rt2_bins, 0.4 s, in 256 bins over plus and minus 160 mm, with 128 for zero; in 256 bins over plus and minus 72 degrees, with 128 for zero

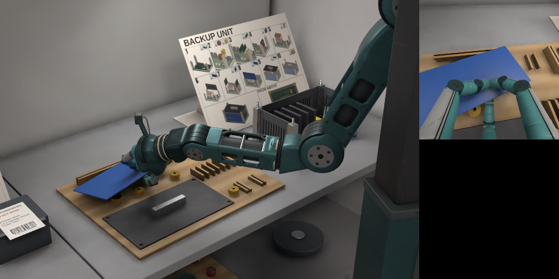R 396 478 52, 67 23 -71, -1 -95 -32, 5, tips 0 -7 147, 7 4 147, -14 8 151. Base. Camera -926 557 816, 87 -17 -46, -19 -98 -1

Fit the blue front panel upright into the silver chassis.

0 128 129 136 125 122 130 255 128 128 128 128 128 128 128 128 128 128 128 128
